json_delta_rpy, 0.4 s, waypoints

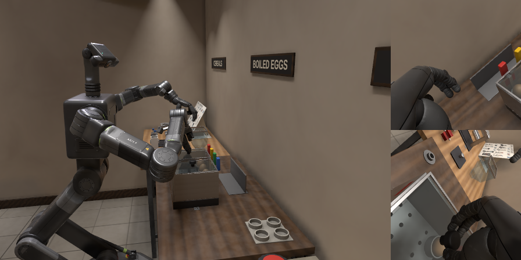R 431 24 945, 37 2 -93, -8 100 -1, 22, tips 15 27 125, 24 65 125, 6 63 125, -10 43 56, -22 41 51. L 449 211 1052, 11 -20 -97, -95 26 -16, 60, tips 15 -9 124, 24 -85 125, 7 -84 125, -10 -40 66, -21 -39 60. Base. Camera 289 -1274 1368, 13 96 -24, 99 -14 -2

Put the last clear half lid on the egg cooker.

{"right": {"position": {"x": -0.4, "y": -0.2, "z": -9.5}, "rotation": {"roll": -0.1, "pitch": -0.1, "yaw": 0.0}, "grip": 0.08, "thumb": {"thumb_x": 0.4, "thumb_y": 3.0, "thumb_z": -1.0}, "index": {"index_x": -0.5, "index_y": -1.6, "index_z": 0.0}, "middle": {"middle_x": 0.0, "middle_y": -2.1, "middle_z": -0.6}, "ring": {"ring_x": -0.1, "ring_y": 0.2, "ring_z": -0.4}, "little": {"little_x": 0.5, "little_y": -0.7, "little_z": 0.1}}, "left": {"position": {"x": -0.4, "y": 0.2, "z": 0.2}, "thumb": {"thumb_x": 0.1, "thumb_y": -0.1, "thumb_z": 0.0}, "index": {"index_x": 0.0, "index_y": -0.1, "index_z": 0.0}, "middle": {"middle_x": 0.0, "middle_y": -0.6, "middle_z": 0.0}, "ring": {"ring_x": 0.0, "ring_y": -0.5, "ring_z": 0.1}, "little": {"little_x": -0.2, "little_y": -0.4, "little_z": -0.4}}, "base": {"forward": 0.0, "left": 0.1, "turn_left": 0.0}}
